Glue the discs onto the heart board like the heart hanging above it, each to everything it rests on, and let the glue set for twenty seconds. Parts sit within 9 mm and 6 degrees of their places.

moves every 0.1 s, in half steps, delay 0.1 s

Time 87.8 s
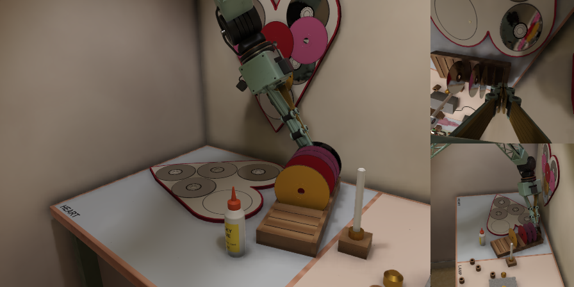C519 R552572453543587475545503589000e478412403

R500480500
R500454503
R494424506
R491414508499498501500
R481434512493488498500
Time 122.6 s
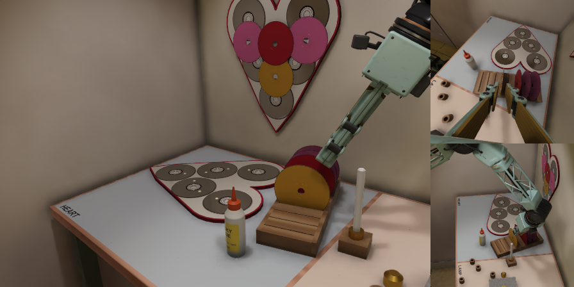C519 R554563408453586520545504589020e526402349

hold
hold
hold
R490518504
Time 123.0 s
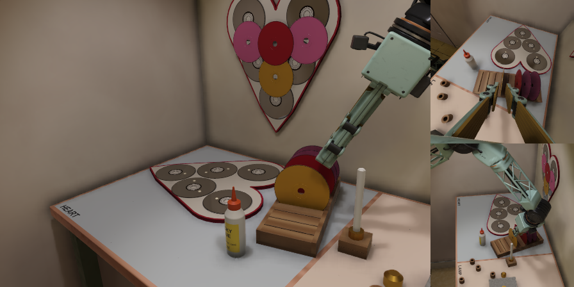C519 R554563407454586520545504589020e526402349

R480534508
R474544511
R480536508500500500480
R487524504
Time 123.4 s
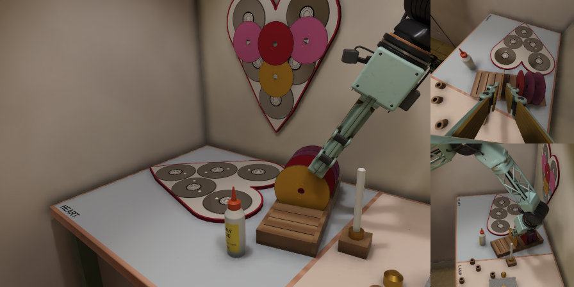C519 R550570409454586520545504589020e527404352

R492512500
R496504499
hold
hold
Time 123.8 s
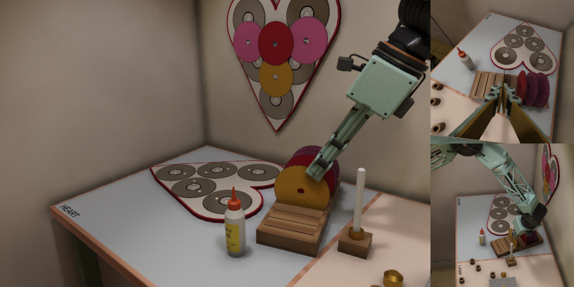C519 R548572409454586520545504589000e527406353

hold
hold
R500480500
R500454503
R496424504
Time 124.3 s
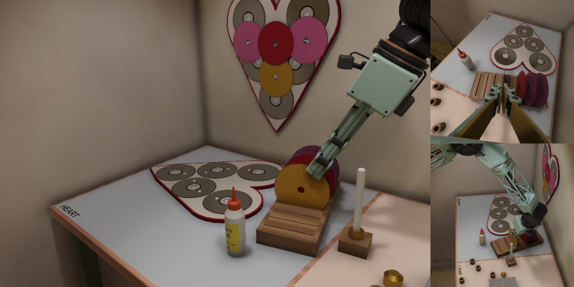C519 R548570409454586520546504589000e527405352

R490414510499502501500
R477436519496514507500
R467470529491526514500
R461496535490532518500
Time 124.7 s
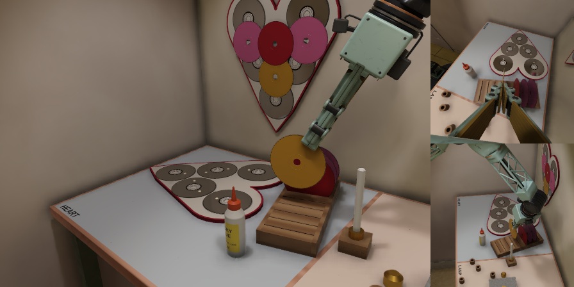C519 R545555412454586521551506586000e519395350

R460500533491534520500
R457504536493536518500
R455506537491536517500
R457508539490536518500
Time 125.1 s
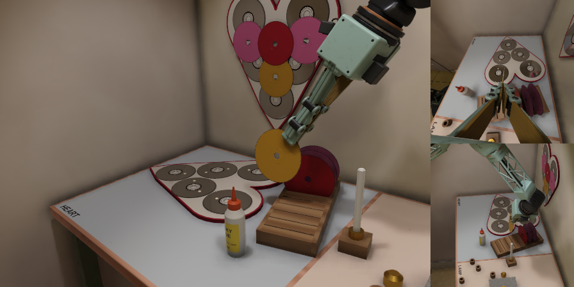C519 R537556419450582527569520569000e518395353

R455508537490534518500
R455510537491534517500
R454512539491536517500
R454512539491536517500
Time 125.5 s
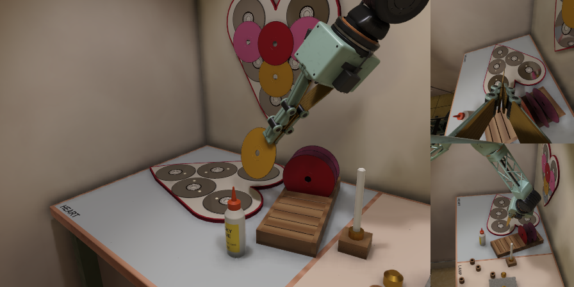C519 R527558427447578533581534548000e516396356

R455512537491536517500
R454512536491534517500
R454512539490534515500
R453512540490536515500
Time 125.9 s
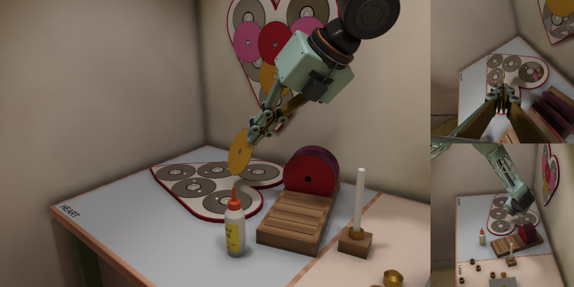C519 R518560435448575541585546524000e513397360

R454512539490536515500
R454512536491536517500
R454512536491534517500
R454512539491534517500
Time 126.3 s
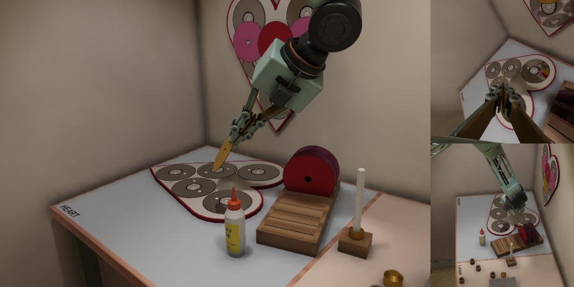C519 R508563443451573548582557498000e509397365

R454512539490534515500
R454514539490536515500
R455512537490536515500
R455512537490534515500
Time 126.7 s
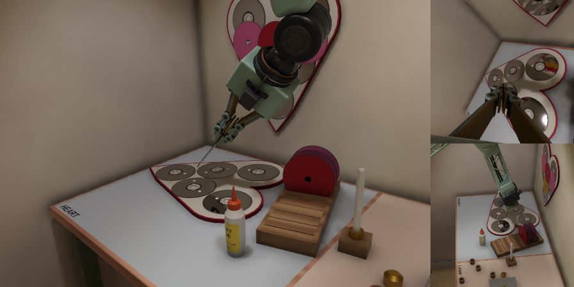C519 R498565452456571554571565473000e504397371

R455512537490534515500
R455514537490534515500
R457516536490536515500
R457514533491536517500
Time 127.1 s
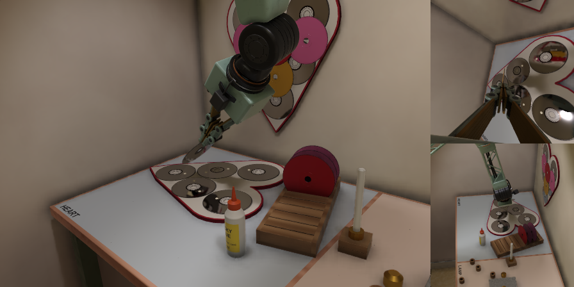C519 R489568460462571559554569452000e497397378

R460514533490534515500
R468514528493528513500
R477512519494520508500
R489506508497512506500
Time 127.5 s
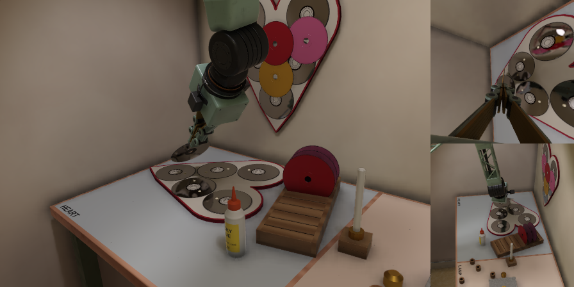C519 R482571466468572562535570437000e489398384

hold
hold
hold
R500516500
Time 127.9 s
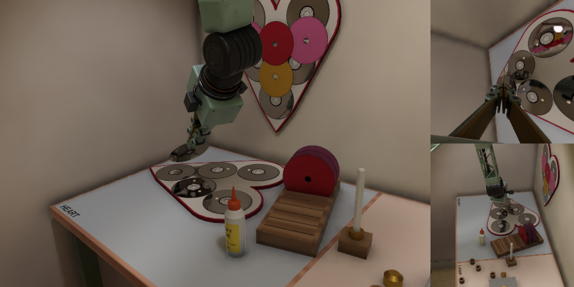C519 R481572466469572563531570436000e488398386

R501532501
R501534501
R500522500501500499514
hold
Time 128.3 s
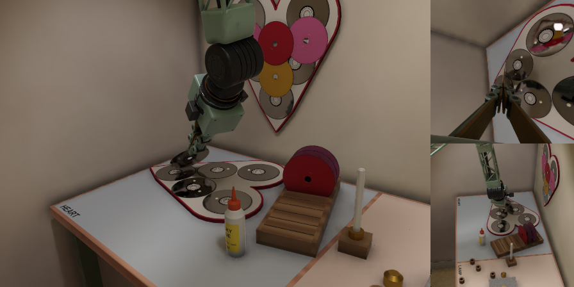C519 R481577466468571562531570436000e490402388

hold
hold
R501502499
R507520487
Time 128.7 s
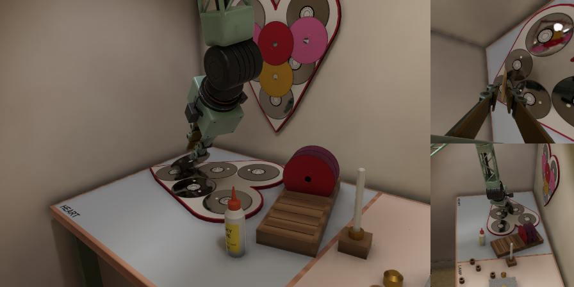C519 R481578466469571563532570436020e490403389

R513540473
R515554469
R512556475
R509550483
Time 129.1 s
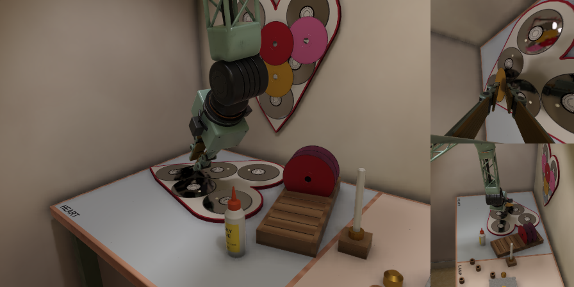C519 R483586462469571563532570436020e495409390

R506538489
R504520490
R507506485
R510498479
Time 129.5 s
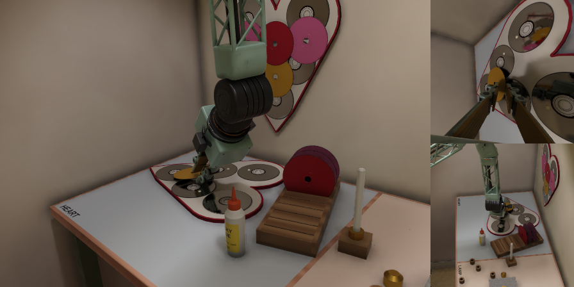C519 R484593459469571563532570436020e499416391

R510496479
R503492492
R494486511
R478488543
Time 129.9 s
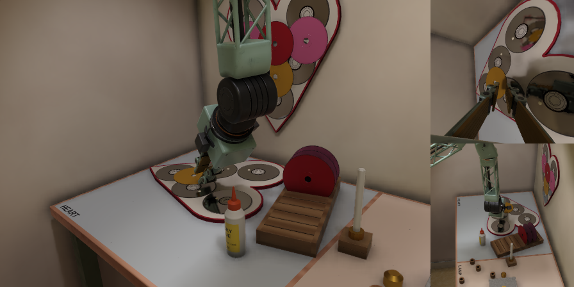C519 R486591456469571563531570436020e501415389

R466494571
R459504584
R463508574
R479510542
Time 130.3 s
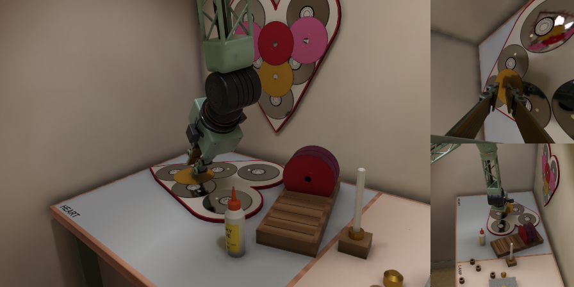C519 R479591470468572562532570436020e493414395

R494512511
R504510493
R506510492
R503506494
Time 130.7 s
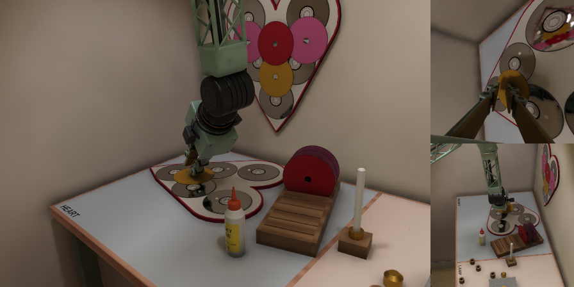C519 R478593473469572562532570436020e490417399

hold
hold
R500502500
R499500501
R499488504
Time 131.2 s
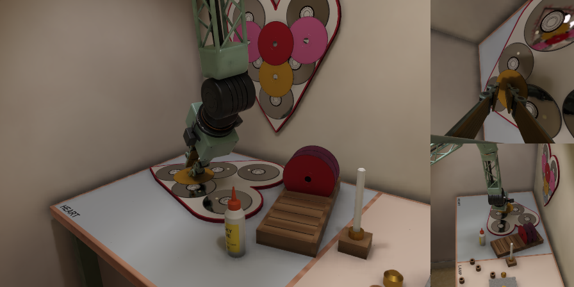C519 R478594473469571563532570436020e491418399

R500476506500498500500
R513470496503490494500
R531470484506478489500
R546472475509470486500
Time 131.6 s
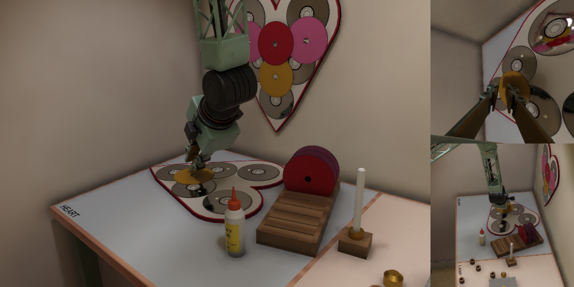C519 R479589472468572562537570438020e490414397

R553470474510468485500
R554470473512466483500
R554470473510466485500
R557474473510466485500
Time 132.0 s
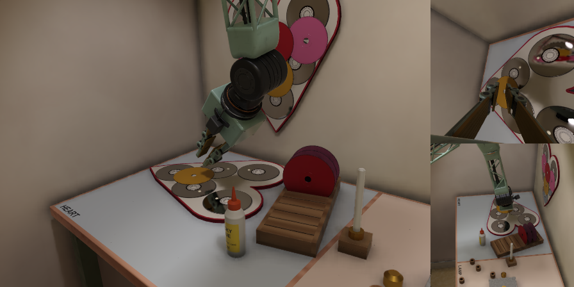C519 R490583467462571560557568455020e498411389

R557474473510468485500
R557472473510468485500
R557472473509468483500
R557474473509468483500
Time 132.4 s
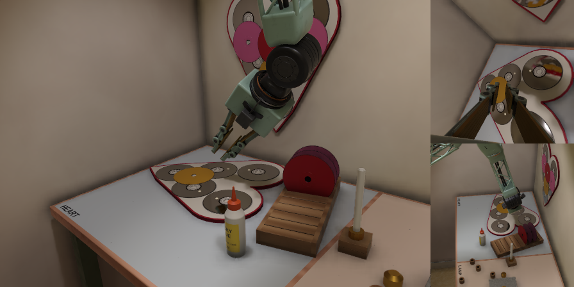C519 R502577461457571555573563475020e505408381

R557474473512466483500
R557474473512466483500
R557474473509468483500
R557472473509468483500
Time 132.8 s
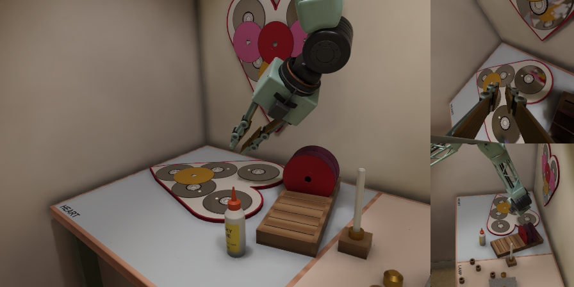C519 R514571455453573550584554499020e511407374

R557474473509468483500
R557476473510468485500
R556476474512468483500
R557476473510468482500
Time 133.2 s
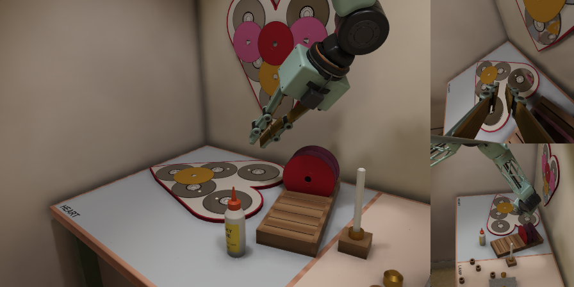C519 R526566449451575544587544523020e515406368

R559476471510468482500
R556478471509468483500
R557480473509468483500
R556480474509468483500
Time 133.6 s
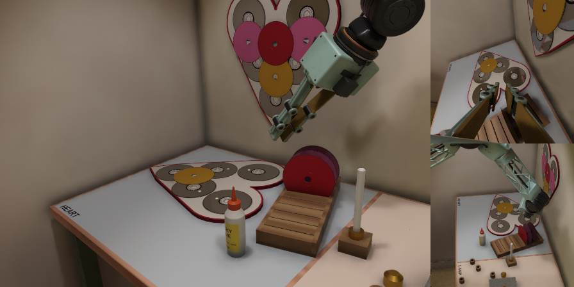C519 R538561443451578539584530546020e519405363

R556484471509466483500
R557490470510466482500
R554496470512468483500
R553502471512468483500
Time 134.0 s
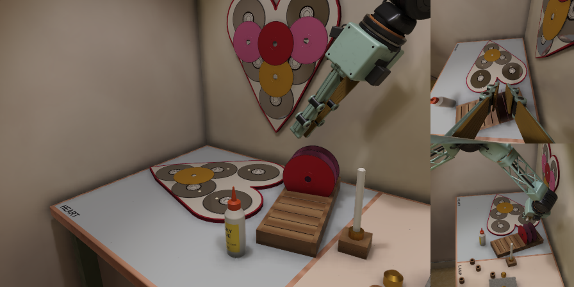C519 R550558437452581533573516567020e522406360

R551510470509468483500
R547516471509468483500
R542520471509470483500
R532522475507474485500
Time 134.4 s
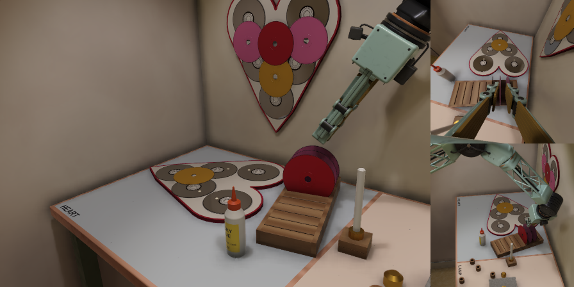C519 R560560431454584528556503583020e526409358

R523518483506480486500
R511510492503490492500
hold
hold
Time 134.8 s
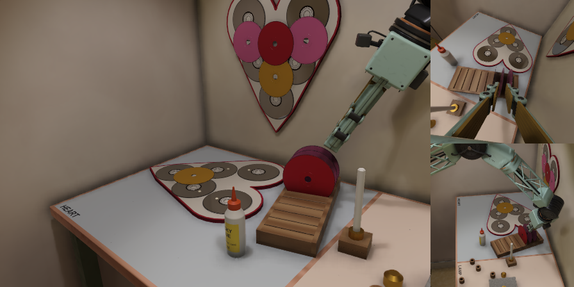C519 R564563428457586526546496589020e528411357

hold
R491518505
R483534511
R478544515
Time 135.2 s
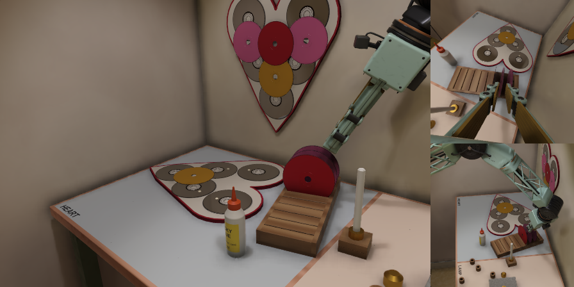C519 R563565428457586526546496589020e528411357

R480536511500500500492
R483524500
R486514491
R493504490
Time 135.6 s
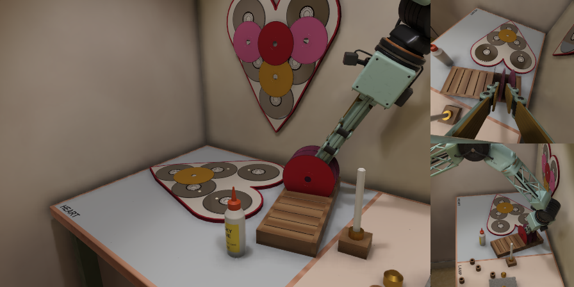C519 R559572430457586526546496589015e528415360

hold
hold
R500500500500498500488
hold
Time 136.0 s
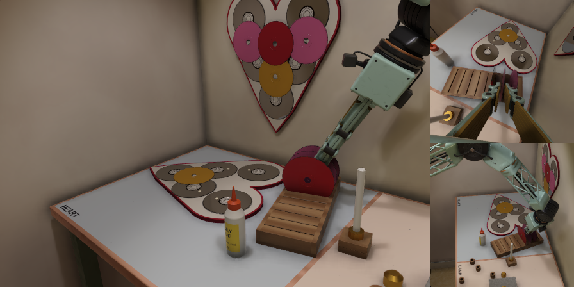C519 R558572429457586526546496589009e528414360

hold
hold
hold
hold
R500478500
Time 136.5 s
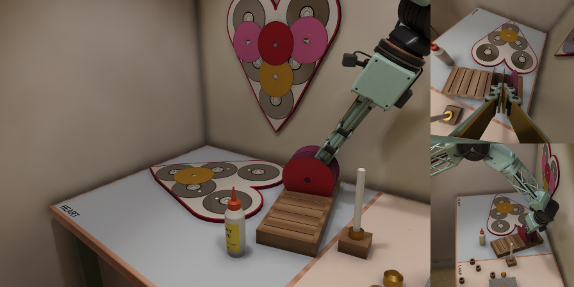C519 R558572429457586526545496589000e528414360

R499454499
R493424498
R487414504499502501500
R483434511497514508500
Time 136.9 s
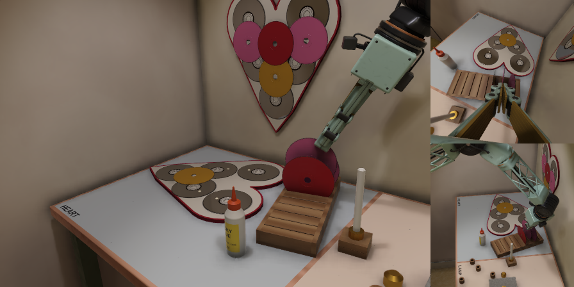C519 R557562429458587526546495589000e525408358

R480468519493524515500
R480494525494532520500
R478500526495534521500
R480502525497534520500
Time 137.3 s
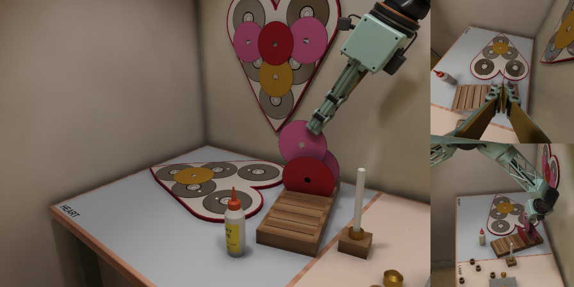C519 R553555433455584530561505579000e522403357

R477504525495534518500
R477508525494534520500
R475508526494534517500
R477508525494534517500
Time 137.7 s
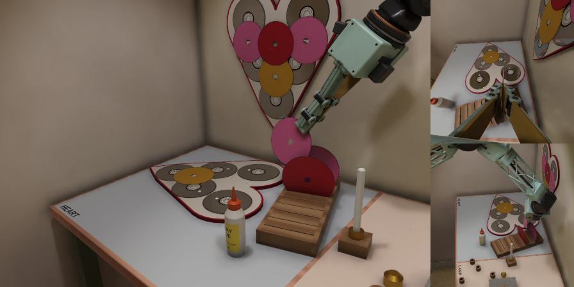C519 R549556438452579538577517562000e522404358

R474508525494534517500
R476508524495534518500
R474510525495532518500
R474510525495532518500
